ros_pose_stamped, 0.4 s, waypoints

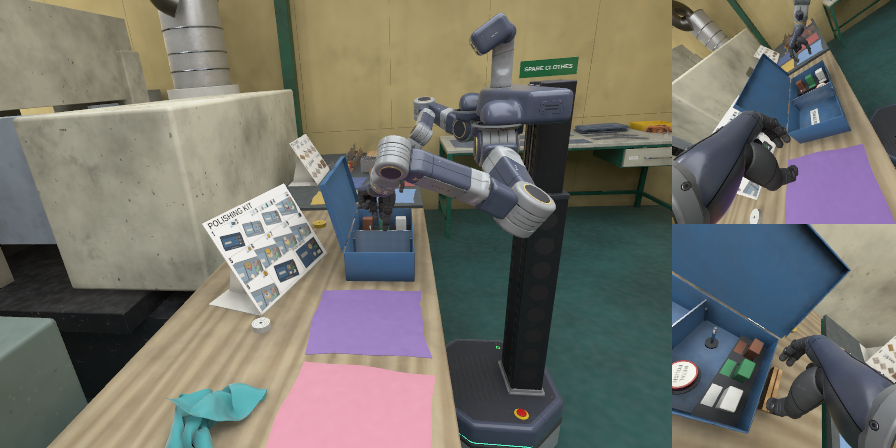R 377 -167 182, 0 0 -100, 99 -11 0, 60, tips 15 9 125, 24 84 125, 7 84 125, -10 40 66, -21 39 60. L 384 412 269, 6 -17 -98, -32 93 -18, 36, tips 15 -21 124, 24 -72 125, 6 -72 126, -10 -40 66, -22 -39 59. Base. Camera 332 1308 603, 17 -92 -35, -98 -16 -8
right_pose: {position: {x: 0.3768, y: -0.1674, z: 0.1821}, orientation: {x: -0.744, y: -0.668, z: -0.001, w: 0.000}}
right_gripper: {position: 0.0598}
right_thumb: {thumb_x: 0.0151, thumb_y: 0.0091, thumb_z: 0.1245}
right_index: {index_x: 0.0241, index_y: 0.0842, index_z: 0.1255}
right_middle: {middle_x: 0.0067, middle_y: 0.0838, middle_z: 0.1254}
right_ring: {ring_x: -0.0096, ring_y: 0.0404, ring_z: 0.0662}
right_little: {little_x: -0.0214, little_y: 0.0387, little_z: 0.0597}
left_pose: {position: {x: 0.3844, y: 0.4115, z: 0.2691}, orientation: {x: -0.166, y: 0.982, z: -0.091, w: 0.014}}
left_gripper: {position: 0.0361}
left_thumb: {thumb_x: 0.0151, thumb_y: -0.0213, thumb_z: 0.1243}
left_index: {index_x: 0.0236, index_y: -0.0725, index_z: 0.1250}
left_middle: {middle_x: 0.0062, middle_y: -0.0723, middle_z: 0.1255}
left_ring: {ring_x: -0.0101, ring_y: -0.0400, ring_z: 0.0660}
left_little: {little_x: -0.0217, little_y: -0.0392, little_z: 0.0592}
base: {forward: 0.0000, left: 0.0000, turn_left: 0.000}

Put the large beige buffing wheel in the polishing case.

right_pose: {position: {x: 0.3999, y: -0.2471, z: 0.1842}, orientation: {x: -0.566, y: -0.824, z: 0.001, w: 0.000}}
right_gripper: {position: 0.0603}
right_thumb: {thumb_x: 0.0152, thumb_y: 0.0089, thumb_z: 0.1245}
right_index: {index_x: 0.0241, index_y: 0.0844, index_z: 0.1255}
right_middle: {middle_x: 0.0066, middle_y: 0.0847, middle_z: 0.1254}
right_ring: {ring_x: -0.0096, ring_y: 0.0405, ring_z: 0.0663}
right_little: {little_x: -0.0214, little_y: 0.0391, little_z: 0.0594}
left_pose: {position: {x: 0.3841, y: 0.4115, z: 0.2692}, orientation: {x: -0.166, y: 0.982, z: -0.091, w: 0.014}}
left_gripper: {position: 0.0357}
left_thumb: {thumb_x: 0.0148, thumb_y: -0.0210, thumb_z: 0.1243}
left_index: {index_x: 0.0236, index_y: -0.0725, index_z: 0.1249}
left_middle: {middle_x: 0.0061, middle_y: -0.0717, middle_z: 0.1255}
left_ring: {ring_x: -0.0102, ring_y: -0.0400, ring_z: 0.0658}
left_little: {little_x: -0.0216, little_y: -0.0394, little_z: 0.0583}
base: {forward: 0.0001, left: 0.0002, turn_left: 0.000}
